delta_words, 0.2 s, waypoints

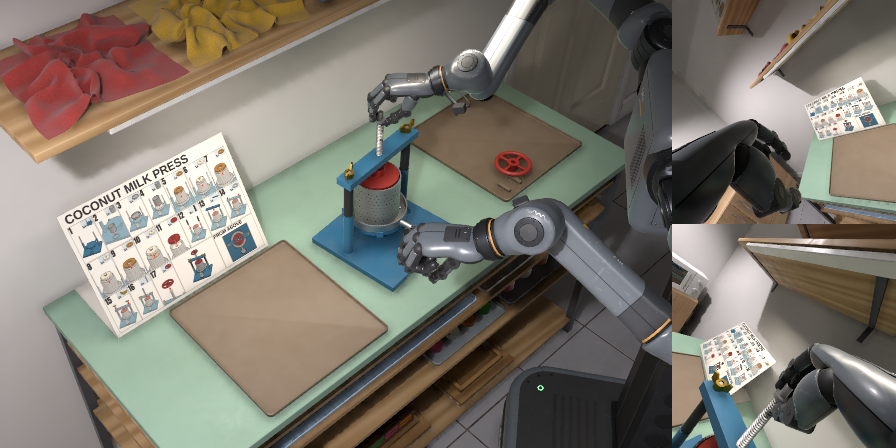R 96 1102 1443, -47 88 3, -88 -47 10, 14, tips 15 31 123, 25 63 125, 6 59 124, -13 41 61. L 134 1004 911, -33 94 7, 92 34 -20, 24, tips 17 -18 124, 26 -74 125, 6 -44 75, -13 -40 66. Base. Camera 2236, 0 70 71, 100 0 0

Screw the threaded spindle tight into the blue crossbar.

R left 2 near 2 tipaway 1 cw 25 tipright 1 close 14t505517495i499492497m500496498r500501498 L left 1 down 1 near 1 tipaway 0 open 1t500501500i499500500m500500500r500500500 B500500500
